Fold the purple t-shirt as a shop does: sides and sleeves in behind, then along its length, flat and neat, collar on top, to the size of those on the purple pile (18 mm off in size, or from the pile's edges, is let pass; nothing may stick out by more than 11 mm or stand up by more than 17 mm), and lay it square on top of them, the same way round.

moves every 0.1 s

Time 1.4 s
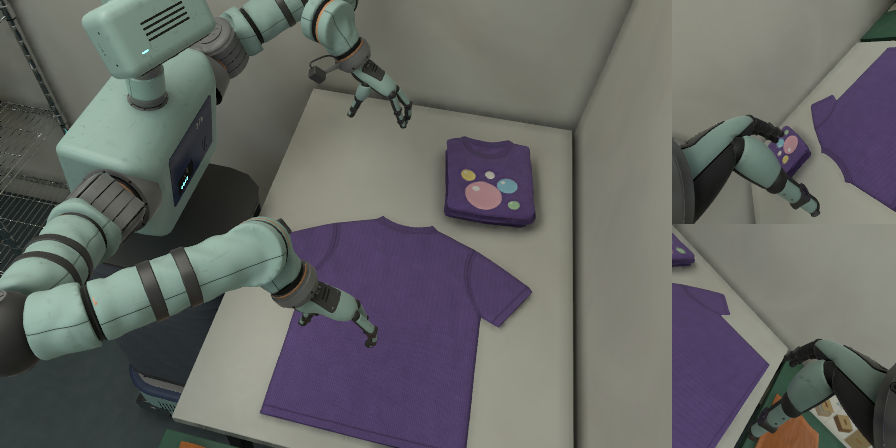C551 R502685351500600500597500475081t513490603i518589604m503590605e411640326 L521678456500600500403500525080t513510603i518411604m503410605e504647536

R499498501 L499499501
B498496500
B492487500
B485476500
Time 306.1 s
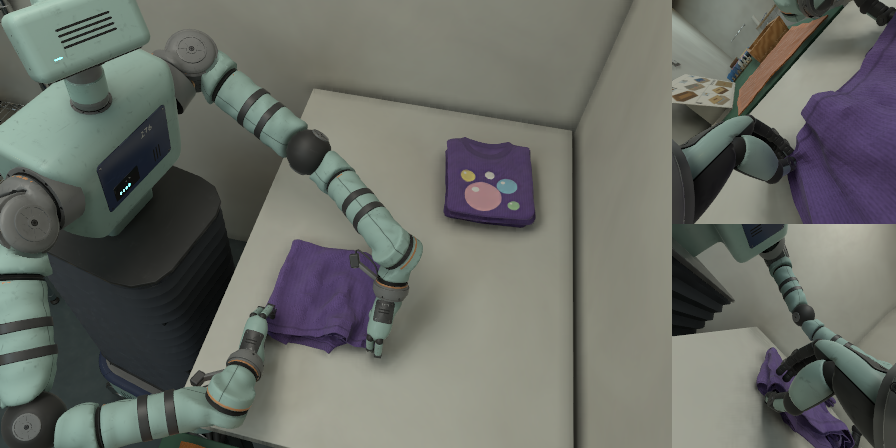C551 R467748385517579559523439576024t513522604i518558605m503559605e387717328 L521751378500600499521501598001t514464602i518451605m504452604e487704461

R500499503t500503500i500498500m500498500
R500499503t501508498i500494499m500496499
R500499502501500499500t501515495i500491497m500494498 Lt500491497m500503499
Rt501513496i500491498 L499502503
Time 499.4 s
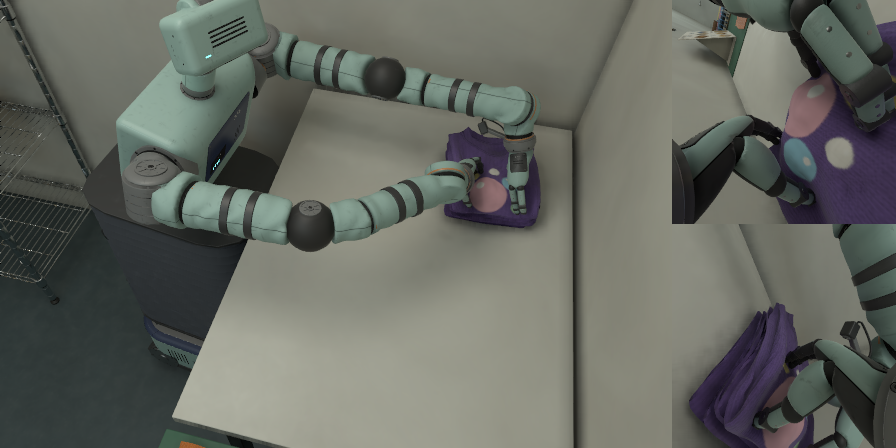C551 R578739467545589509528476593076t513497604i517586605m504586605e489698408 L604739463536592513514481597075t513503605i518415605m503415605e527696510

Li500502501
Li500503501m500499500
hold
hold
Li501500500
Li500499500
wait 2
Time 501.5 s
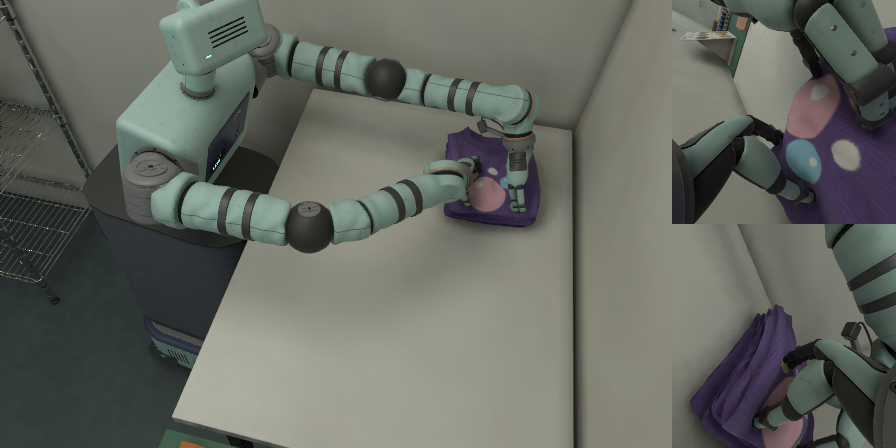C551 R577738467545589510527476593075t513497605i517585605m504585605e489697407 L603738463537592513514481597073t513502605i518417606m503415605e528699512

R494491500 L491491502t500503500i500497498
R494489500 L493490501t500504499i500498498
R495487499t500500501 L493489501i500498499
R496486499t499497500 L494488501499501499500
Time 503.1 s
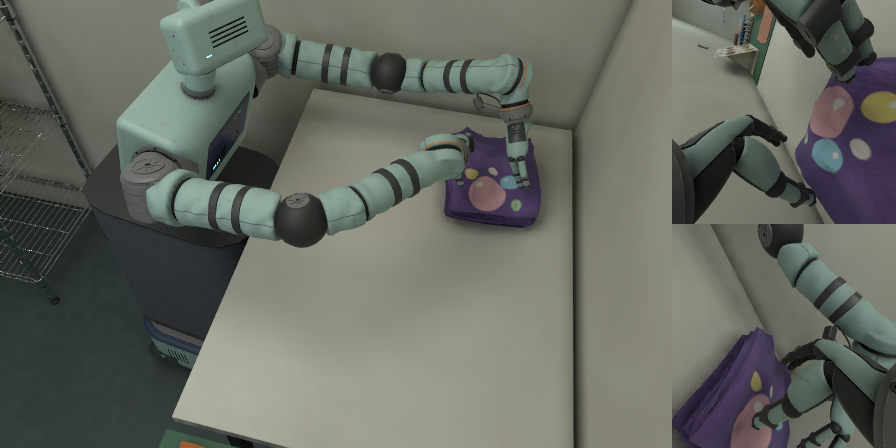C551 R570720467540591513524476594069t513499605i518580606m504581605e486685402 L601722466543590500514494599070t513503604i517421607m504419605e531705525

R491494500501499501500t500503500i500499500m500498500 L498493502498500499500i500495498
R491495500t500498499i500501499m500501500 L498494503498500499500t500495501m500502500
R493496500500500501500t500499500m499500500 L499495503498501499500t499500500m500501500
Ri500501500 Li501497498
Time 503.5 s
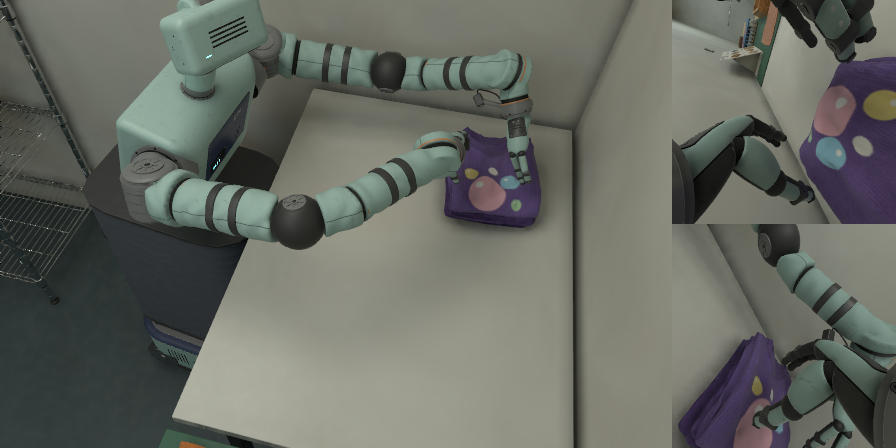C551 R567719467539591514524476594070t513498605i518580605m503581605e485684400 L602720466544590497515496599068t513501605i517420607m504420605e531705527

hold
Lt500501500i501498499
Rm501500500 Li500497498
Li500497498
Lt500497500i500493498m500501500
L499498500t500493501i500496499m500502500
L499498499t500489501i499500500m500504500
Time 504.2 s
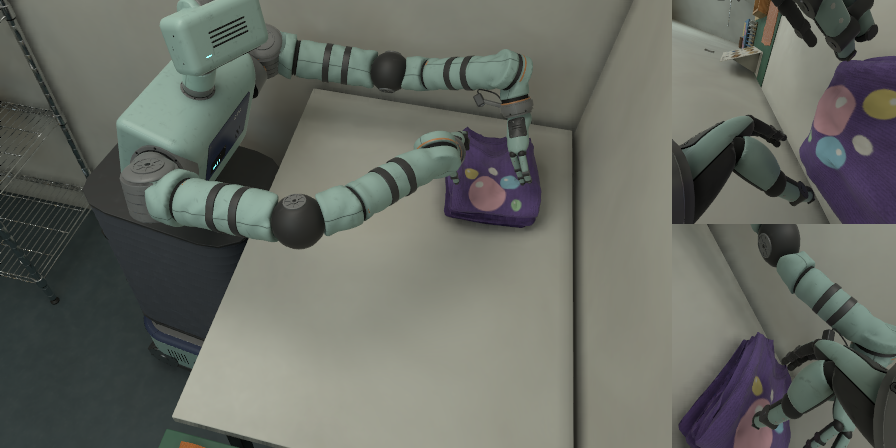C551 R567719467539591514524476594071t513498605i518581605m504581605e485684400 L602720466544590497515496599067t513500605i518419607m504420605e531705527

Lt500502499i500495498m500499500
Lt500506499i500498498
hold
Rt500499500i500501500m500501500 Li501498499
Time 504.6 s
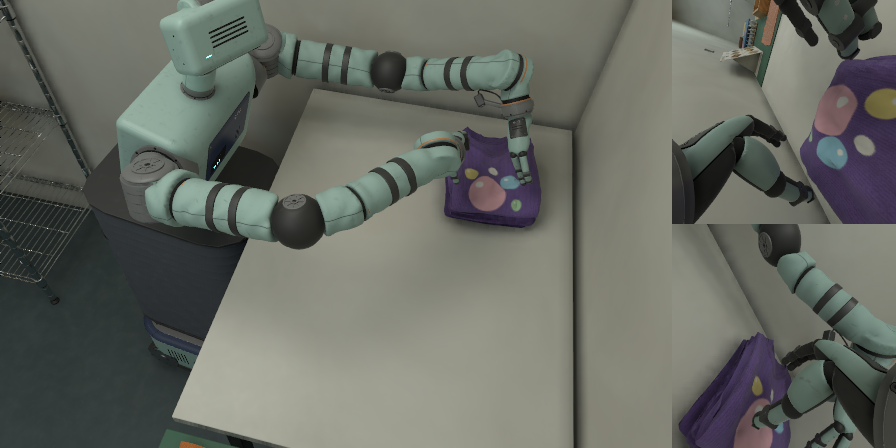C551 R567719467539591514524476594071t513498605i518581605m504581605e485684400 L602720466544590497515496599068t512501604i517420607m504420605e531704527

R499499501500499500500 L499498502i501497498
R501499504499499500500 L500499503499499500500i500495498m500499500
R503500506498499500500 L501500504i500497498
R504501508497499500500 L502501506498500501500t500501500i500498499m500499500
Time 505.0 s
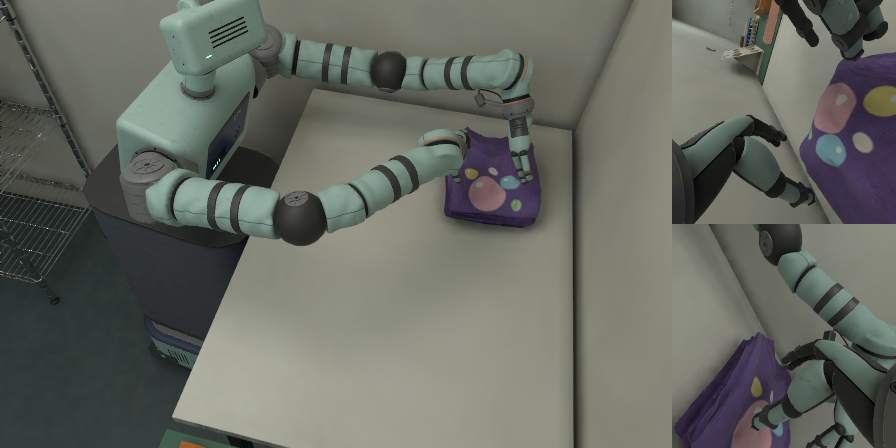C551 R568719468538591513523477595073t513497605i518582605m504582605e486684402 L603721467544590496514497599070t512502604i517420607m504419605e531705527

R505502509497499500500 L502502506i500498499
R506504510497499500500m500501500 L503504507498500501500t500502500i500495498m500499500
R506506510496499500500 L503505507497500501500
R505507510496499499500t500499500 L502506506497500501500m500498500
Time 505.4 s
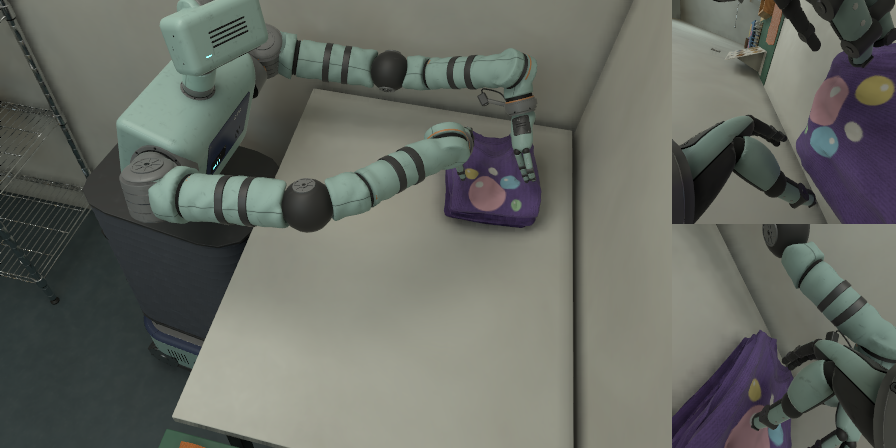C551 R572722472538592509521482596073t513497605i518582605m504582605e488685410 L605723470542590493515501599072t512504604i517420607m504418605e531705528

R505508509496499499500 L501507505498500501500
R504510507495498500500 L501508504498500502500t500501500
R502511505495498500500 L500509503497499502500
R500511504496499499500 L498509502
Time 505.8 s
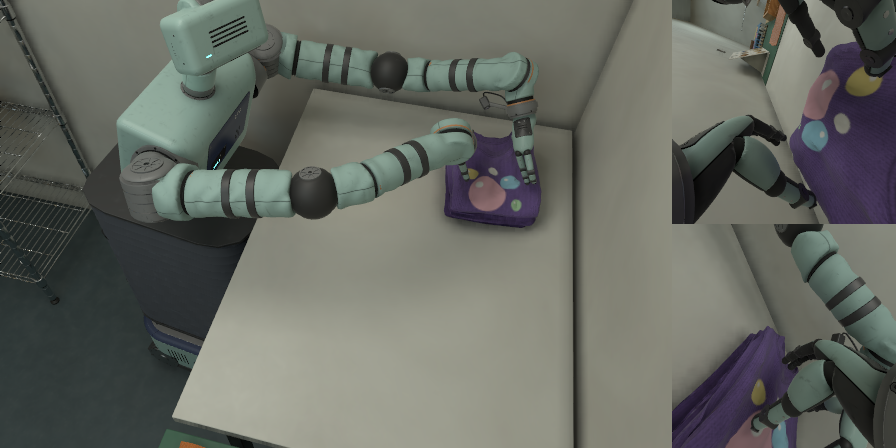C551 R574726475538593504519488597074t513496605i518582605m504582605e490687418 L607727471540591490514505599074t512505604i517419607m503417605e531707529

R499512502497499500500 L497509501499500500500
R498512500498499500500 L497509500
R498512499 L497510499
R497513499 L497509499
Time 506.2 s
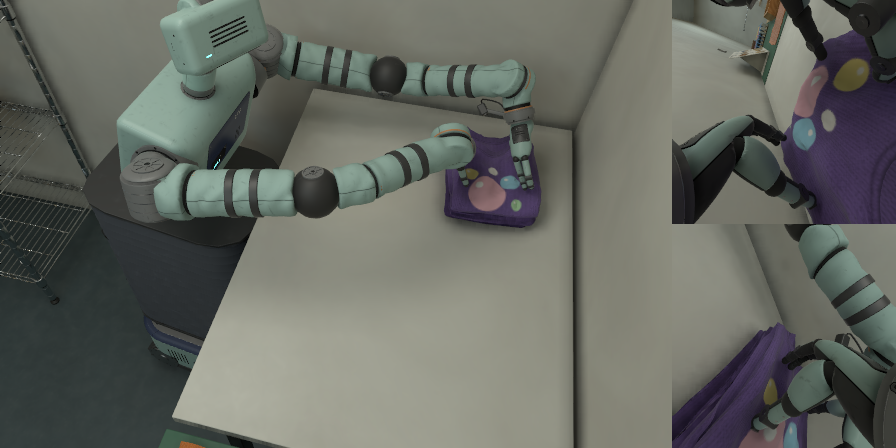C551 R575733476538592501517492598074t513496605i518582605m504582605e491690420 L607732472539591488514506599074t512505604i517419607m503417605e531710529

R497511499 L498507500
R498508500 L498505500
R497504500 L497502500
R496501500i500501500 L496500501
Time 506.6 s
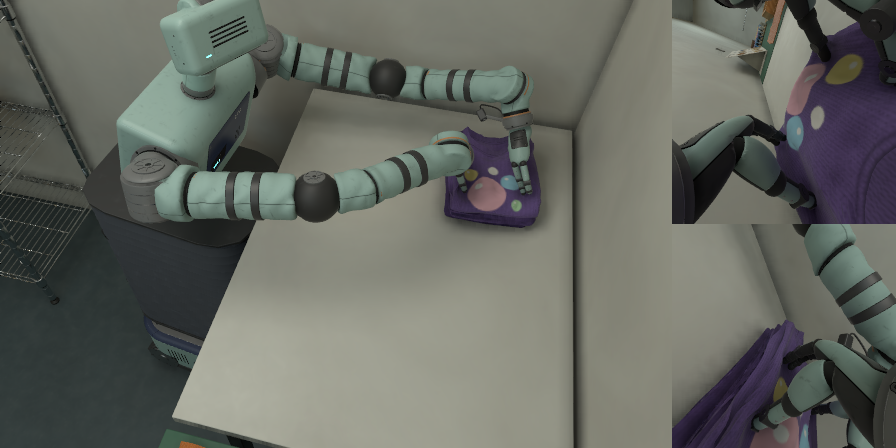C551 R575737477538592501517492598074t513496605i518582605m504582605e491692420 L607735472540591488514506599074t512505604i517419607m503417605e531712529

R495499499t500500499 L495499501
hold
R495498500 L495498500i501496498
R495498500 L494498500
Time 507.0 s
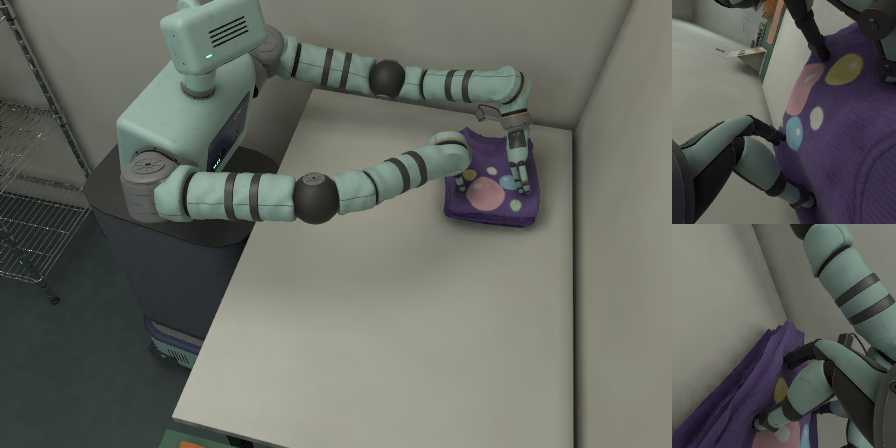C551 R574737477538592501517492598074t512496604i518583605m504582605e491692419 L606736472539591489514506599074t512505604i517419607m503417605e531713531

R495498500
R494499500 L495498500
L494498500
R495498500i500499500 L495498501
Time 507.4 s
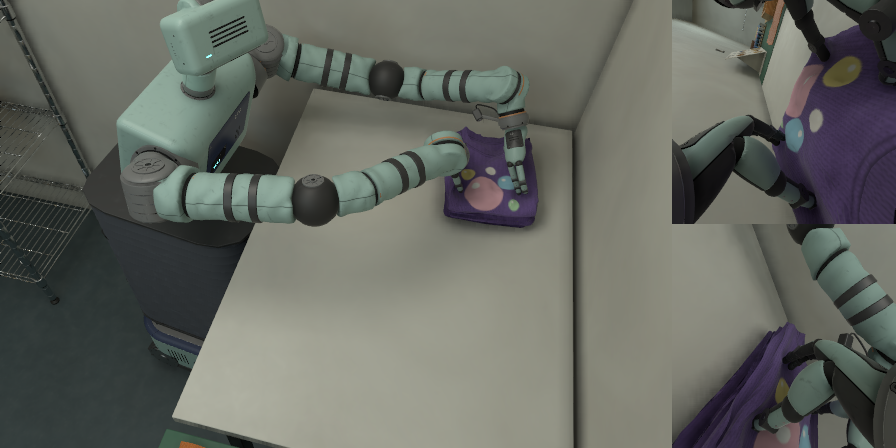C551 R573737477538592501517492598074t512496604i518583605m504582605e491691417 L604736472540591489514506599075t512505604i518419607m503417605e530715532

R495498500 L496498501
Rt501500501 L496498500
hold
R497498499
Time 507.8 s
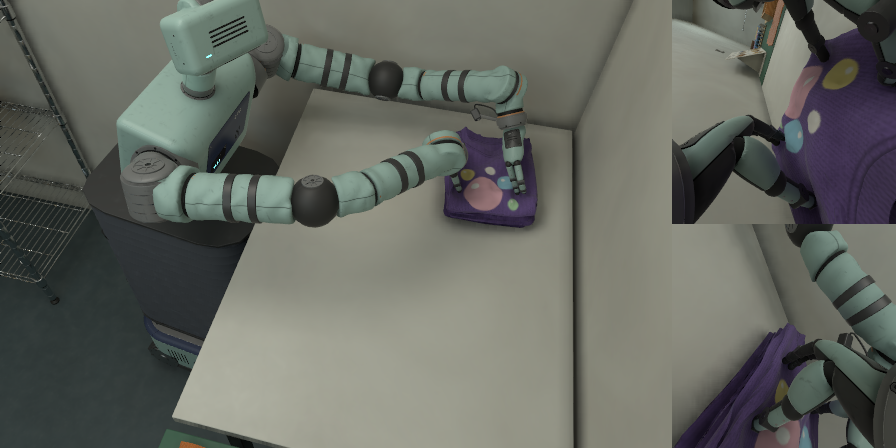C551 R572737477538592501517492598074t512495605i518582605m504582605e490691417 L604736472540591488514506599075t512505604i518419607m503417605e530716533

hold
hold
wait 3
R497499499t501501499
hold
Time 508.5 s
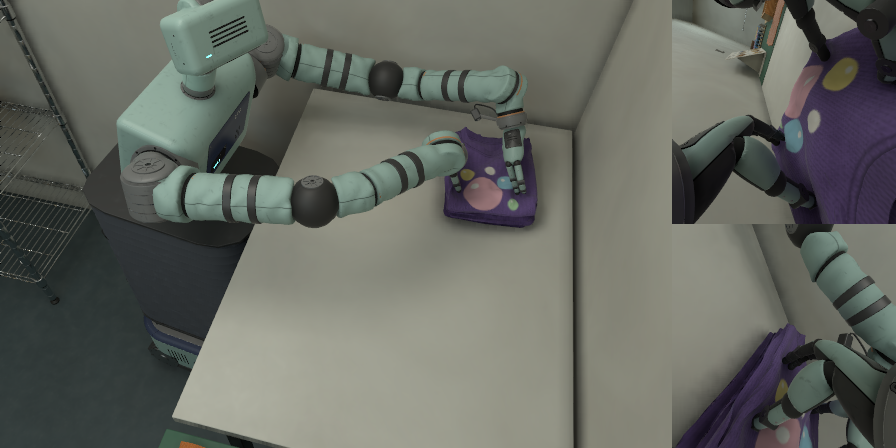C551 R572737477538592501517492598073t513496605i518582605m504582605e490691416 L604736472539591488514506599075t512505604i518419607m503417605e530716533

R498498499t501500499
R498498499
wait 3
Rt500500501
hold
Rt500500501
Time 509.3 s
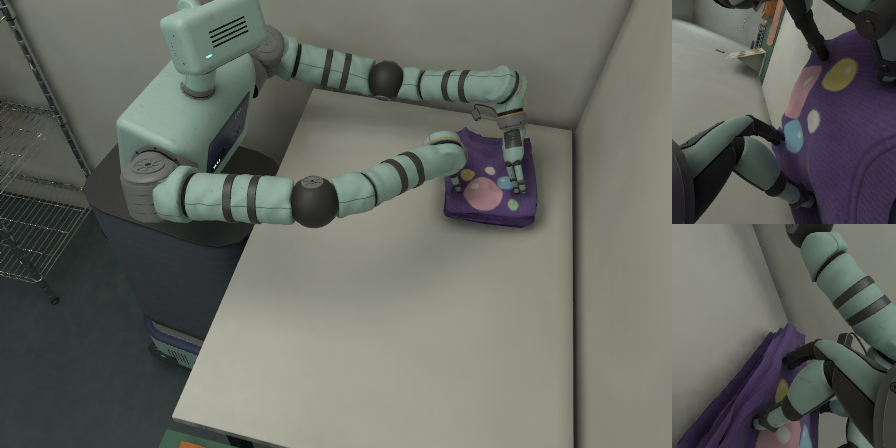C551 R572737477538592501517492598074t513496604i518582605m504582605e490691416 L604736472539591488514506599075t512505604i518419607m503417605e530716533

hold
hold
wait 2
Rt500499499
hold
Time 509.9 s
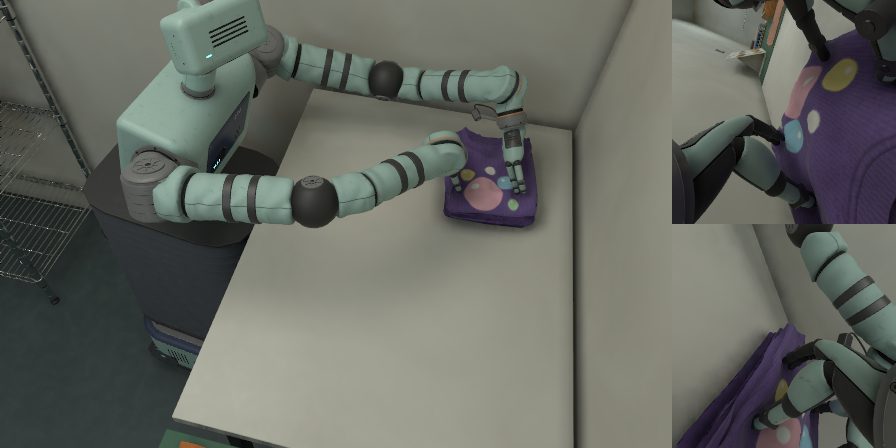C551 R572737477538592501517492598074t513496605i518582605m504582605e490691416 L604736472539591488514506599075t512505604i518419607m503417605e530716533

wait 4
Rt501500500
hold
hold
Rt501501500
hold
hold
Rt500500501
hold
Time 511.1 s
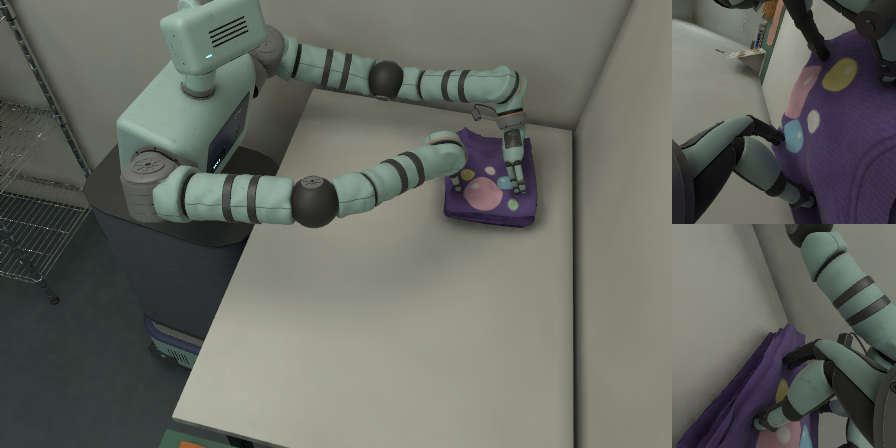C551 R572737477538592501517492598074t513496604i518582605m504582605e490691416 L604736472539591488514506599075t512505604i518419607m503417605e530716533

hold
hold
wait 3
Rt501499499
hold
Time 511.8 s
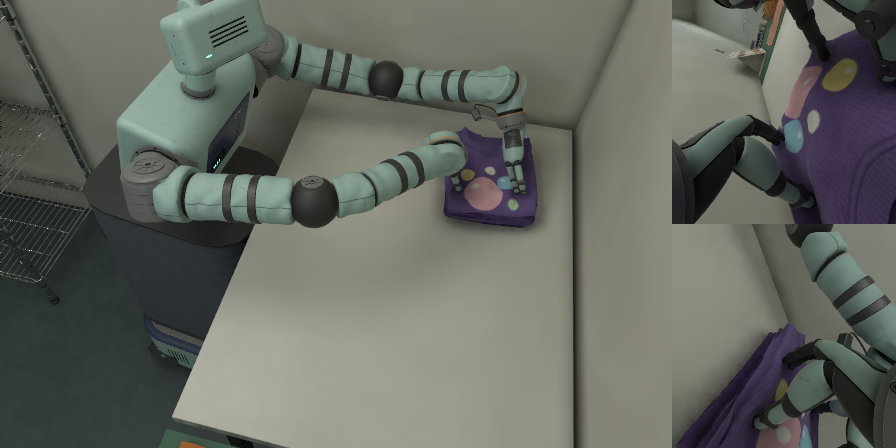C551 R572737477538592501517492598073t513496605i518582605m504582605e490691416 L604736472539591488514506599075t512505604i518419607m503417605e530716533

hold
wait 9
Rt500501501
hold
hold
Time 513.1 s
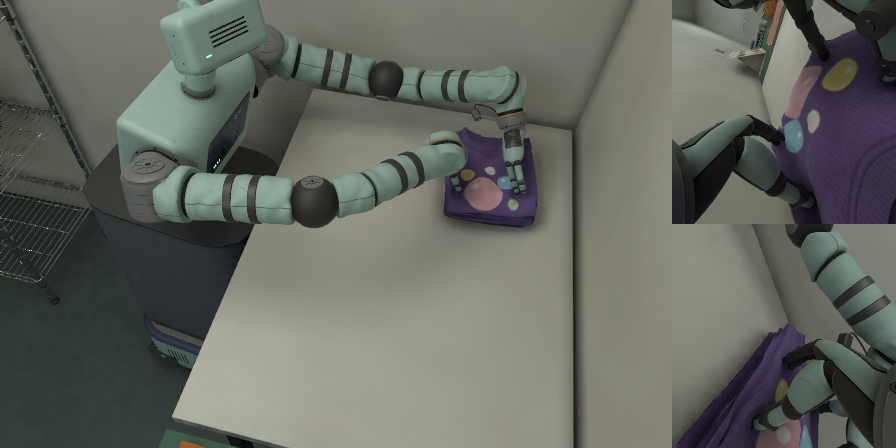C551 R572737477538592501517492598074t513496605i518582605m504582605e490691416 L604736472539591488514506599075t512505604i518419607m503417605e530716533

hold
R498497499i500499500m500499500 L497496500
R498495499t500501500i500498500 L497494500
R497494500t500506501i500496501m500497500 L498494500
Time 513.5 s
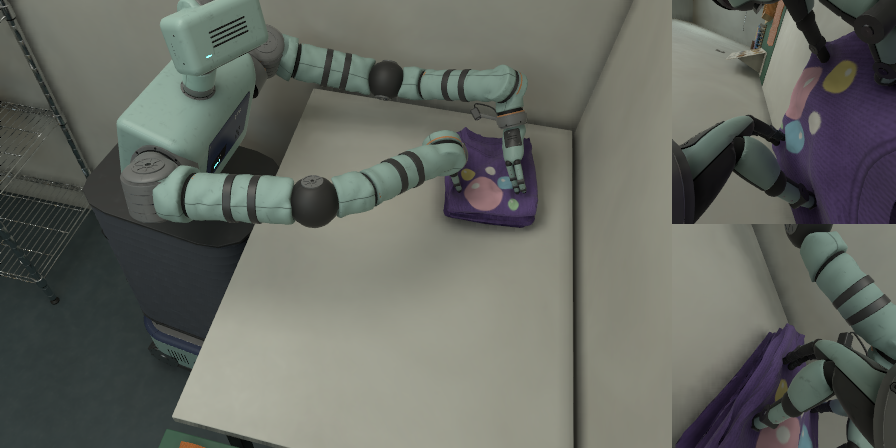C551 R572737476538592501517492598072t513497605i518581605m504582605e490691416 L604735472539591488514506599075t512505604i518419607m503417605e530715533

R497493500t500510501i500493501m500496500 L498493500
R498492499t500510501m500496500 L498492500
R498492499t500506500 L498491500
R498491500t500492498i500506499m500503500 L497491499
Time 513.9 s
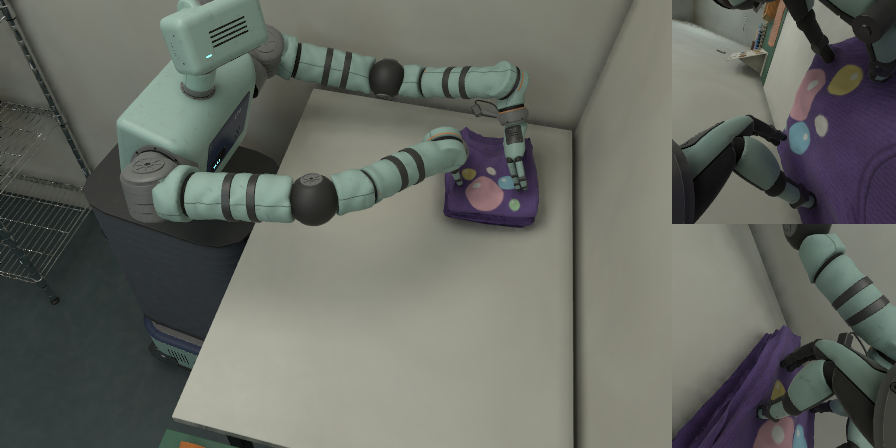C551 R572734476538592501517492598057t513507606i517575606m504578605e490689416 L604732472540591488514506599075t512505604i518419607m503417605e531714533

R498490500t500492498i500505499m500502500 L497490500t500498500m500501500
R497489502501501499500 L499489502502500499500i500499499
R497488504502501499500t500500499i500499500m500498500 L500488504504500499500t500496500i500499499m500504500
R497487509503501498500t500504500i500498500 L501487508506500499500i500498499m500503500
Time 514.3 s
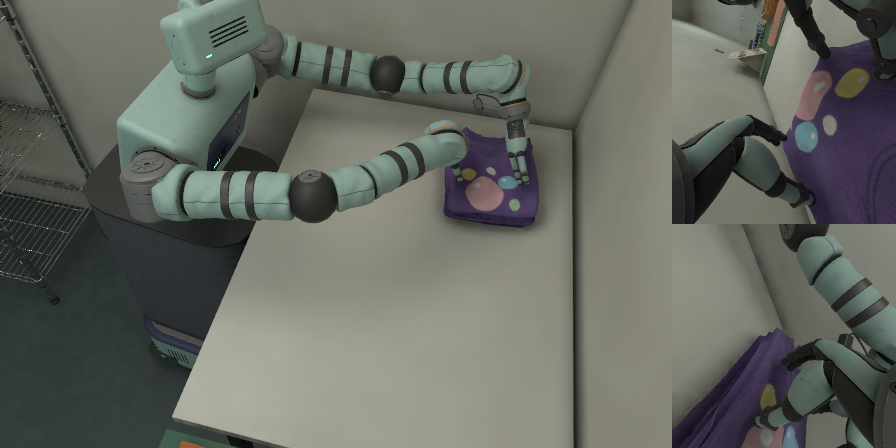C551 R572730478539592502518490598067t513499604i518579605m504580605e490687416 L604728473540591491514503599071t512503604i518421607m504418605e531711532

R497485516503502498500t500503500 L503486514506500499500t500496500i500500498m500504500
R496485521503502498500t500504501 L504485518506500499500t500498500i500497499m500501500
R496487523503502497500t500508500i500496500m500497500 L504487521506500499500t500494500i500497499m500502500
R497490522503502497500t500502500m500496500 L504489521506500499500t500497500i500498499m500504500
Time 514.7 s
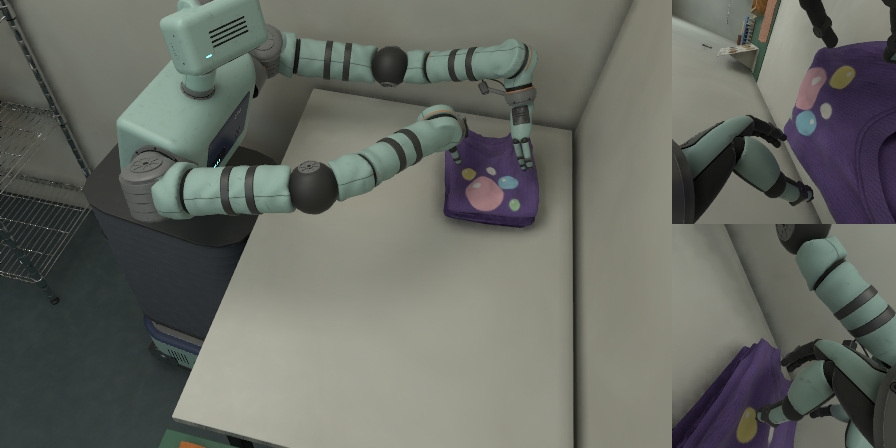C551 R571725486542591505521485597060t513505605i517577605m504577605e490684420 L607723481541591499514494599066t512499604i518418606m504421605e532704533

R497492521503501498500t500503500i500498500m500499500 L504492519506500499500t500496500i500505499m500505500
R497495519503501498500t500499500i500499500m500498500 L503494518506500499500t500499500i500503500m500501500
R498496517503501498500t500502500m500499500 L502494518505500499500t500493500m500501500
R498496518503501498500t500506500i500496500m500498500 L502496518505500499500t500498500i500501500m500502500
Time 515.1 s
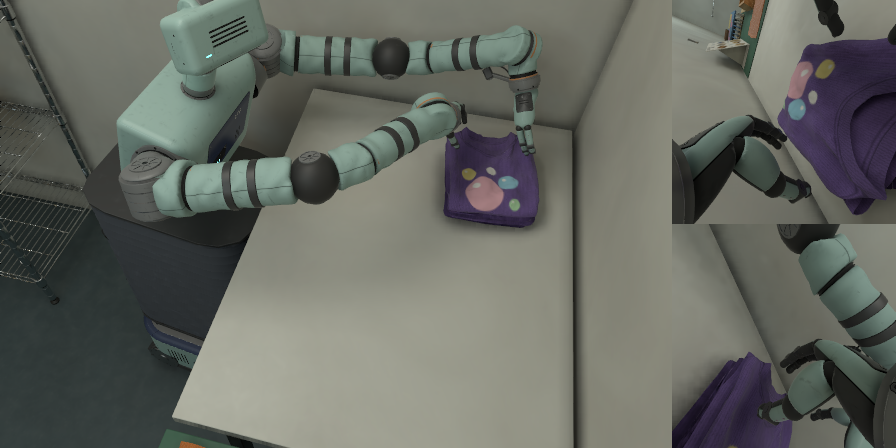C551 R571723495544589508522481596055t513507605i517574605m504575605e490684425 L609721490542590507514486598059t512495604i518421606m504425605e532700534

R498496517503501498500t500502500m500496500 L502496517504500499500t500497500i500506499m500505500
R497497516502501498500i501500500m500499500 L501496517504500499500i500502500m500501500
R498498514502502498500t500505500i500498500m500497500 L501497516504500499500t500494500m500501500
R498498513t500501500 L501498514503500500500t500499500i500502500m500502500
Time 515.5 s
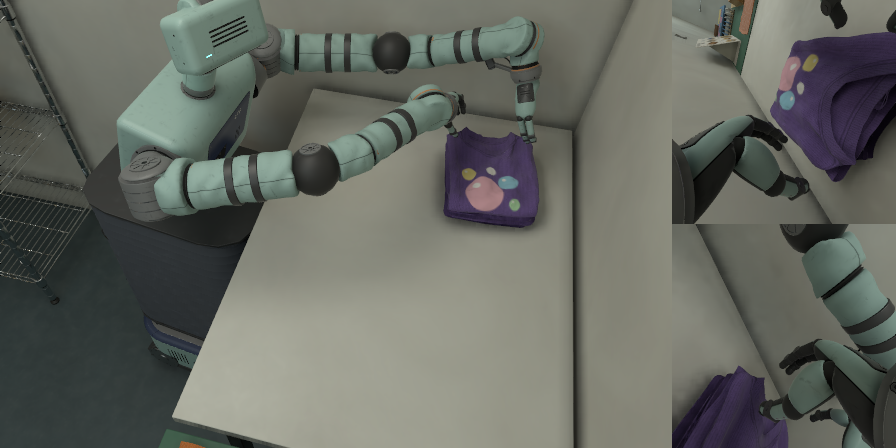C551 R571722503547588510523477594049t513510605i518572606m504572605e491684430 L611720498543589512515480597053t513491604i518424606m504427605e532697535

R498498512502501499500t500501500i500499500m500499500 L500498513503500500500t500498500i500504500m500505500
R497498512t500505500i500496500m500497500 L500497512503500499500t500501500m500501500
R498498509501500498500t500499500i500500499m499500500 L499498510503500499500t500495500i500501500m500501500
R497498505501500499500t500504500i500497500m500498500 L498498506t500499500i500501500m500502500
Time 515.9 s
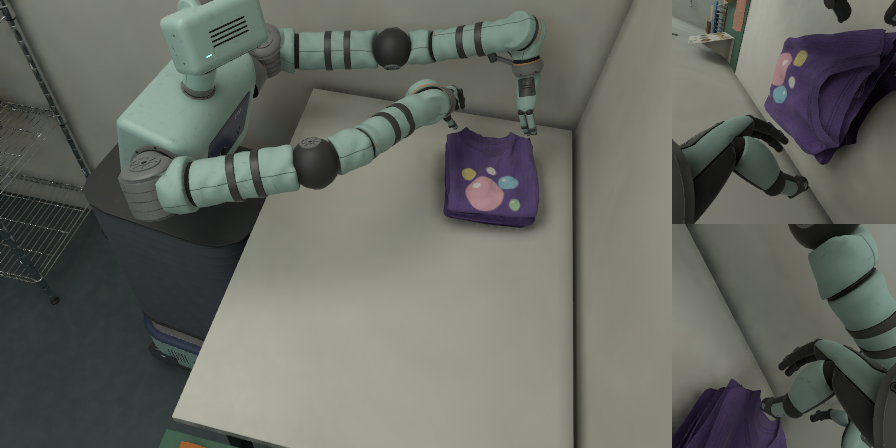C551 R571722508547587511524475594043t513513605i518569605m504570605e490685434 L613720503544589515515476596048t513490604i518428606m504430605e532695535

Rt500497500i500499500m500498500 Li500504500
Rt500498500
Li500499500
Li500502500
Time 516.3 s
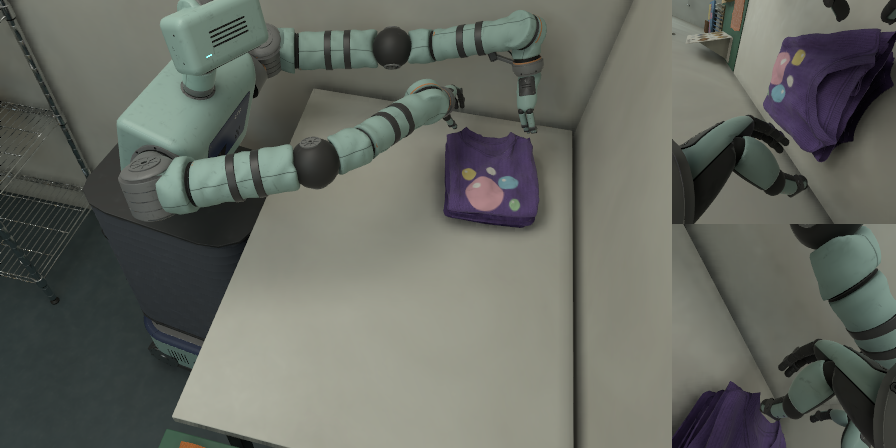C551 R571722508548587512524474594043t513512605i518567605m504568605e490685434 L613720504544588516515475596044t512489604i518430606m504432605e532694535

hold
L495498500
hold
hold
